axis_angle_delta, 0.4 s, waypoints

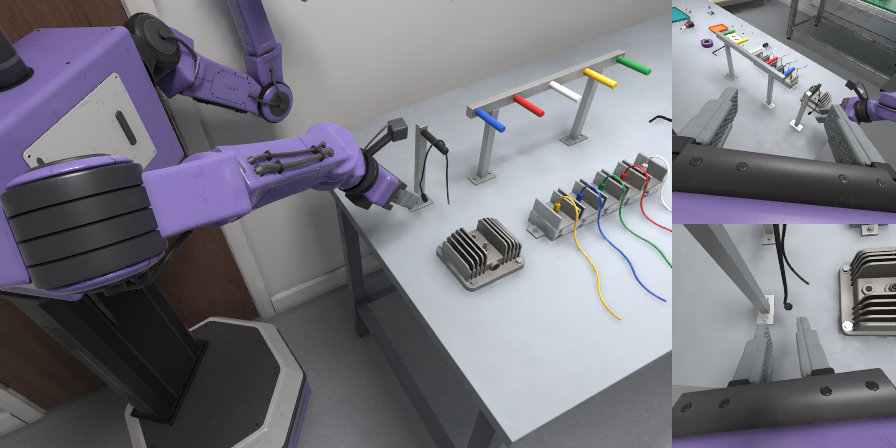R 537 157 889, 46 49 -74, 73 -69 0, 29. L 367 375 1172, 90 -25 -36, -29 -96 -3, 94. Camera 600 -403 1410, -23 66 -72, 97 22 -11

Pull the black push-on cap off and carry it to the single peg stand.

right position: -3.0 -3.2 6.5; rotation: -0.25 0.78 -0.58 0.1
left position: 0.0 0.0 0.0
